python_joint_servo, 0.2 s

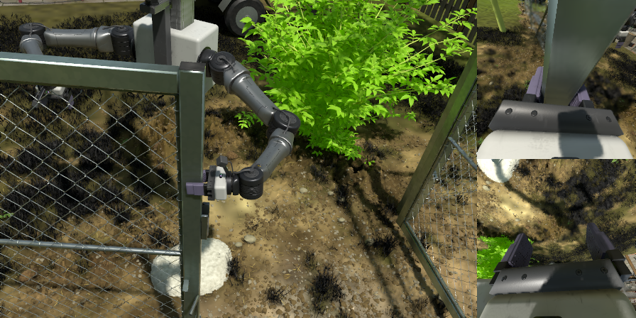R joints 85 70 -84 126 -83 104 -145, 366 -339 1044, -22 -9 -97, 37 -93 0, 94. L joints 67 64 -62 70 -19 65 -84, 612 411 1150, 38 -92 -9, -93 -38 0, 40. Torso joints 353. Camera 1358 825 1965, -72 -27 -64, -41 91 7
right.servo_j([1.481, 1.221, -1.463, 2.202, -1.443, 1.809, -2.526])
right.gripper.move(0.094)
left.servo_j([1.171, 1.114, -1.075, 1.220, -0.336, 1.136, -1.459])
left.gripper.move(0.040)
torso.move(0.353)

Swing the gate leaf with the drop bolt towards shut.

left.servo_j([1.167, 1.120, -1.074, 1.233, -0.334, 1.130, -1.460])
left.gripper.move(0.033)
